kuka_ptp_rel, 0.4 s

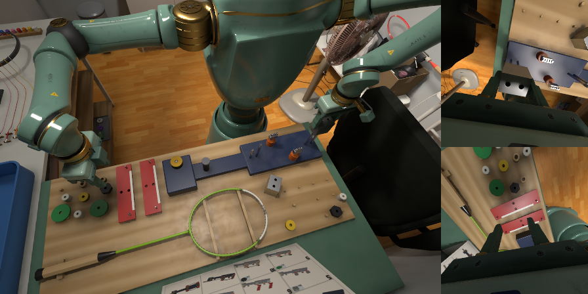R joints 101 98 -87 101 -127 114 67, 363 -565 193, 0 1 -100, -98 19 0, 53. L joints 138 24 -130 132 121 -62 106, 360 119 169, 0 1 -100, 0 -100 -1, 52. Torso joints 265. Base. Camera 658 -339 733, -46 16 -87, 28 96 3

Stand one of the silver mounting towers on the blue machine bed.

R: PTP_REL {A1 -0.01, A2 -0.03, A3 -0.01, A4 -0.05, A5 0.01, A6 -0.01, A7 -0.01}
L: PTP_REL {A1 -1.36, A2 -0.31, A3 -0.83, A4 0.31, A5 -3.20, A6 1.43, A7 1.29}
L: GRIP(41.5)
